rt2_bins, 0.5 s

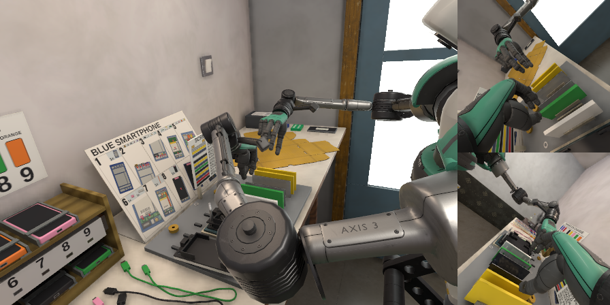R 483 -195 163, 1 53 -85, -1 85 53, 79, tips 15 0 124, 23 94 126, 6 94 125, -10 40 66, -21 40 59. L 518 -64 137, 13 -15 -98, 4 99 -15, 13, tips 15 -33 125, 24 -61 126, 6 -61 125, -10 -40 66, -22 -39 60. Base. Camera 198 558 494, 47 -79 -38, -87 -48 -9

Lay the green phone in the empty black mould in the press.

0 128 114 129 137 127 127 45 128 128 128 128 128 128 128 128 128 128 128 128 128 128 128 128 116 104 130 127 129 222 128 128 128 128 128 128 128 128 128 128 128 128 128 128 128 128 128 128
